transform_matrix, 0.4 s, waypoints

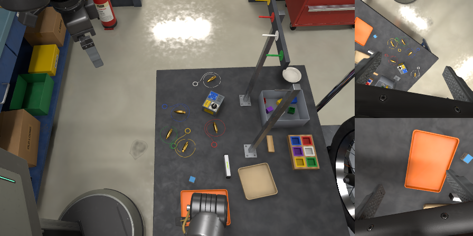R 583 -214 163, 0 0 -100, 0 100 0, 110. L 473 239 615, 0 0 -100, 0 100 0, 110. Base. Camera 504 -239 1099, 14 39 -91, 91 -41 -4
right matrix: -1.000 0.001 0.001 0.583 0.001 1.000 -0.003 -0.214 -0.001 -0.003 -1.000 0.163; gripper: 0.110
left matrix: -1.000 0.000 0.002 0.473 0.000 1.000 -0.004 0.239 -0.002 -0.004 -1.000 0.615; gripper: 0.110
base: 0.000 0.000 0.000

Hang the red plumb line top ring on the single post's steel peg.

right matrix: -1.000 0.001 0.000 0.583 0.001 1.000 0.000 -0.218 0.000 0.000 -1.000 0.162
left matrix: -1.000 0.000 0.000 0.475 0.000 1.000 0.000 0.235 0.000 0.000 -1.000 0.614
base: 0.017 -0.001 -0.186
